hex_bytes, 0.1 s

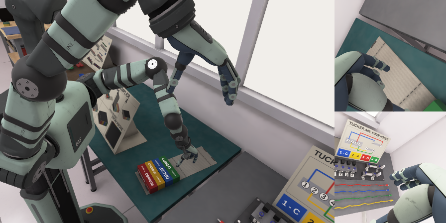R 64 182 317, 0 100 1, 100 0 -9, 81, tips 13 -9 104, 18 88 105, 3 89 105, -11 89 102. L 128 743 641, -21 97 -12, -85 -24 -47, 56, tips 13 8 104, 13 -85 104, 5 -36 63, -9 -34 55. Base. Camera 1689, 3 59 81, 100 -6 0

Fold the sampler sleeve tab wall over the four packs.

8757D79198077FA70221180182D7FD8007D27FE8007D48008007D28007A06E38047E980A80280B8017CE7C68008317CA800800800800800800800800800
